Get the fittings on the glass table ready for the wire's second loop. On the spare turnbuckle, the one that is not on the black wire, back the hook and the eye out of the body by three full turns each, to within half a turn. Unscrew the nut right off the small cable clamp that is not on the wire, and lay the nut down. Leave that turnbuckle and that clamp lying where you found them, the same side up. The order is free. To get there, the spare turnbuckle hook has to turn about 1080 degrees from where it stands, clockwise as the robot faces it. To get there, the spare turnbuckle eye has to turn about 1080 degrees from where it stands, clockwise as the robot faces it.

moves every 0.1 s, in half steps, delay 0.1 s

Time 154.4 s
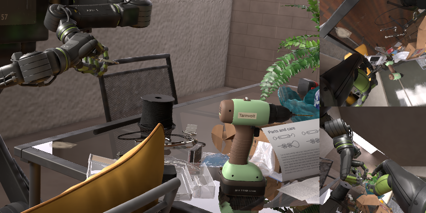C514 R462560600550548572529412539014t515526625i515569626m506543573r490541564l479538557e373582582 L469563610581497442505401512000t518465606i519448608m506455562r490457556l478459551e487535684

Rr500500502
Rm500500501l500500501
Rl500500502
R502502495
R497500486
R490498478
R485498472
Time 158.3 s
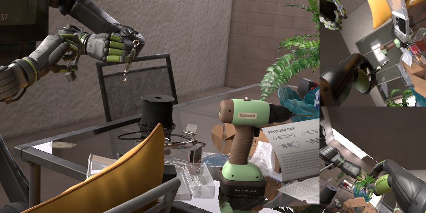C514 R454557575563529572519404522021t515529624i523564625m506566625r490540565l479539559e370581579 L488561613598517505490526596000t518465606i519448608m506455562r490457556l478459551e480564696

R533514498508510493500r500500501l500500501 L519502489415496512500e475540513
R534514504506508494500 L518504490415502507500e478536514
R533514507507506496500 L517506489416508505500e478532514
R534514509505506497500 L516508487417514502500e481528515
R532512512504504498500 L515508485416520500500e482522510
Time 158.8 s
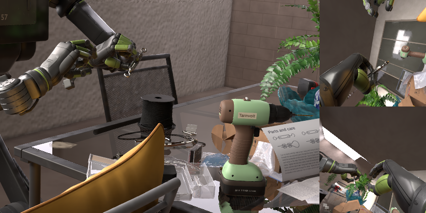C514 R462559576570522569516402515024t515527624i523566625m506566625r490540566l479539560e375582584 L492561609596522485489586550000t518465606i519448608m506455562r490457556l478459551e474573699

R531512515502504499500 L513512482418530497500e487518509
R531512515 L509514479424538494500e490512503
R527512517 L502518474432544492500e491508496
R526510513 L494520469442546493500e490504485
R519510510 L487518468464532497500
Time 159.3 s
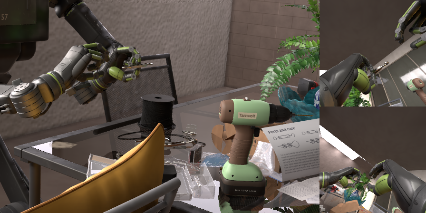C514 R469561581571521567516402514024t515527624i523566625m506566625r490540566l479539560e379583587 L492563602584494445499599487000t518465606i519448608m506455562r490457556l478459551e470576696

R515508506502500499500 L484512470486514499500
L489508481
hold
hold
L504504498
R506504499
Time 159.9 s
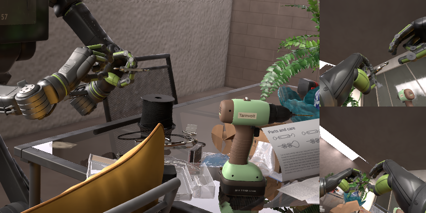C514 R470561582571520568515402513024t515527624i523566625m506566625r490540566l479539560e380583588 L489564598580490441498598481000t518465606i519448608m506455562r490457556l478459551e468577692

R511506503
R515510508
R520510512
R521510514
R520508512
